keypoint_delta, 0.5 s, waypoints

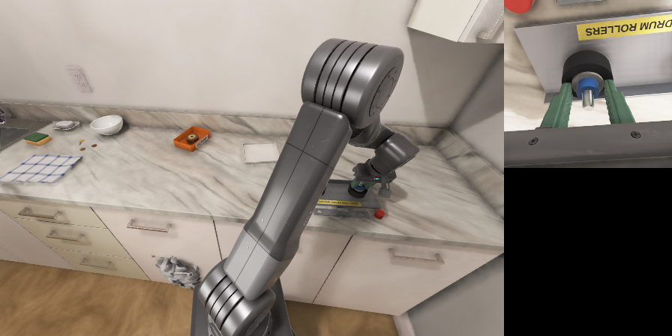R 394 538 523, 3 93 36, -100 0 9, 37. Base. Camera 600, 0 66 75, 100 0 0

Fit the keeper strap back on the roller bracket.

R500485501505501499495501500 B500500500
